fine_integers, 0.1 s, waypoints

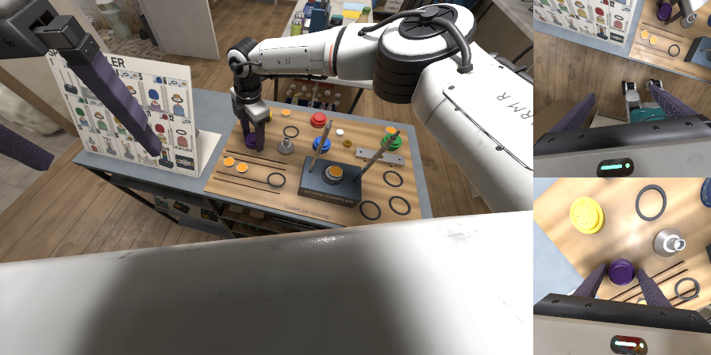R 551 -2 26, 0 0 -100, -87 -49 0, 74. L 301 197 307, 0 0 -100, 7 -100 0, 128. Base. Head -6 60. Camera 136 -7 490, 49 -5 -87, -10 -99 0
55113,-245,2628,-27081,15923,13,7446,30126,19737,30720,-31353,-1046,-2,12800,0,0,0,-1012,10509

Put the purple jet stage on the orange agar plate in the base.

55116,-298,2747,-27072,15928,15,5147,30121,19741,30780,-31354,-1047,-2,12800,-76,7,-3,-984,10438
